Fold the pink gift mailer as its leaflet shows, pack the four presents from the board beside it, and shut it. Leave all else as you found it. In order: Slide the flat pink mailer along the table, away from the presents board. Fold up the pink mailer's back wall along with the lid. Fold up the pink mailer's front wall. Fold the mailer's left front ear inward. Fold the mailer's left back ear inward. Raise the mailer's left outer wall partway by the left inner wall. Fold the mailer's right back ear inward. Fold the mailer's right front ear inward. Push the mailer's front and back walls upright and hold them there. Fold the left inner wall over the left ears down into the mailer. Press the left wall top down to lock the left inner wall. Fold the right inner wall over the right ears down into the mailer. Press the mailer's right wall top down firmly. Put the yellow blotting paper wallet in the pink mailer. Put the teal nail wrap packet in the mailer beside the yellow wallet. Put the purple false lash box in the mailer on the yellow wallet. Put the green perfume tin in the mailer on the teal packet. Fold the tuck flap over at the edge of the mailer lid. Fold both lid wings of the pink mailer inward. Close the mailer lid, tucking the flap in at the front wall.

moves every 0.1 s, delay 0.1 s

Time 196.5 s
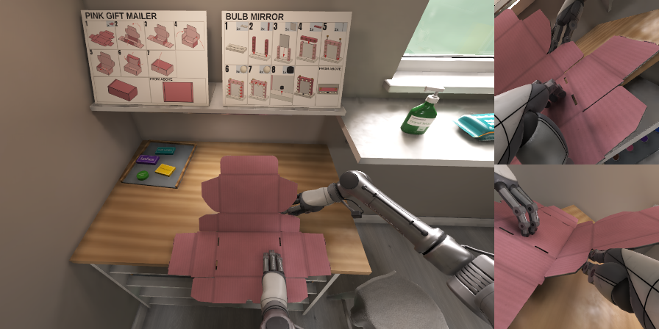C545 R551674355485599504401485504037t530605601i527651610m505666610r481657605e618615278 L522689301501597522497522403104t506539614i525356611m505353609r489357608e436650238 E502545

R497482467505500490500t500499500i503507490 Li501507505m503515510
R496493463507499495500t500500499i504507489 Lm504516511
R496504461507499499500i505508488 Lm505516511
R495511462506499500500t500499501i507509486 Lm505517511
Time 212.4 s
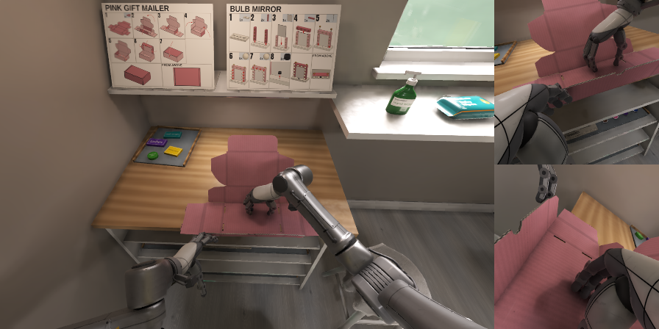C545 R513679364500600501402500518053t513517633i525587635m506585635r489587631e576633284 L472672310542590494497495400104t508516631i530370622m507363623r487372619e373621245 E502545

Lt505469504i500510505m501514505r500512505
Lt504478500i499510505m501511505r500512505
Li499510505m501510505r500511504
Lt501496499i499511504m500510504r500511504
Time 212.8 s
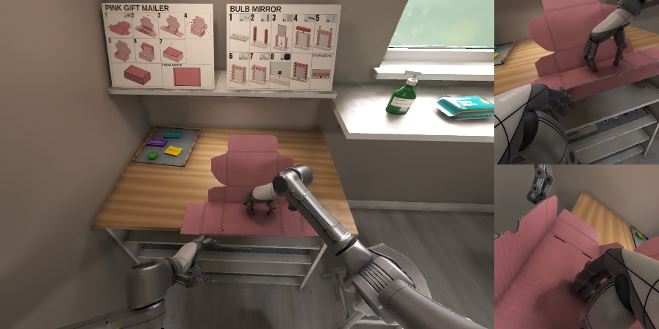C545 R513679364500600501402500518053t513517633i525587635m506585635r489587631e576633284 L472672310542590494497495400082t513479636i530383629m508380630r487387626e373621245 E502545

Li499512504m500511504r501511503
Lt500499500i498512503m500512503r501511503
Lt501494499i498512503m500512503r501512502
Lt501493498i498512502m499512502r500512502e505507491
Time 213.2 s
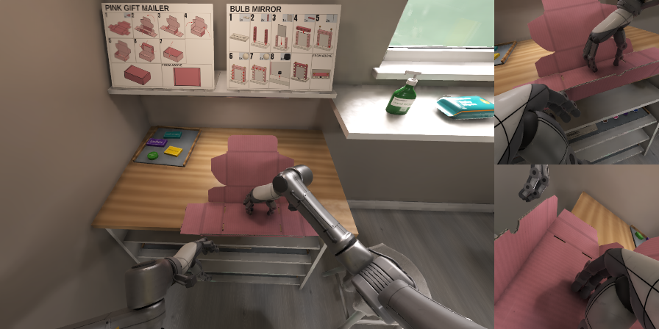C545 R513679364500600501402500518053t513517633i525587635m506585635r489587631e576633284 L472672310542590494497495400065t514476636i529398634m508394634r488400630e373621245 E502545

Li499512502m499512502r500512501e515518474
Li499512501m499512501r500511501e525525462
Lt500499500i499512501m500512501r500511500e532527458
Li498512500m500512500r501511500e538526458
